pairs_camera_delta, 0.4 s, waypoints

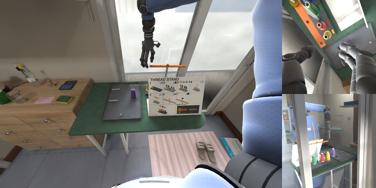R 59 -247 749, 5 71 71, -55 61 -57, 77, tips 0 -56 177, 15 42 178, -15 44 178. Base. Camera 637, 0 -73 -68

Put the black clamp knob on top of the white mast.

position x=-53 y=+23 z=+14 rotation rx=-1.1 ry=+7.2 rz=+8.6 grip=-27 thumb thumb_x=+0 thumb_y=+17 thumb_z=+0 index index_x=+0 index_y=-11 index_z=+0 middle middle_x=+0 middle_y=-12 middle_z=+0 | base forward=+0 left=+0 turn_left=+0.0
